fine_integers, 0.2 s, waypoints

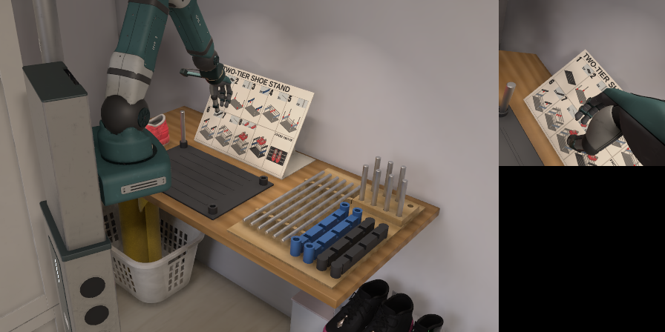R 475 322 203, 3 4 -100, 82 57 5, 31, tips 15 24 124, 24 70 125, 6 70 125. Base. Camera -290 -1240 929, 43 76 -48, 88 -48 2
47476,32151,20273,14446,27774,787,3107,1544,2370,12408,2378,6969,12549,644,6985,12481,0,0,0

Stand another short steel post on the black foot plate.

53124,23349,20348,17022,26230,536,3124,1550,2378,12409,2393,7050,12470,637,7018,12471,-42,0,6
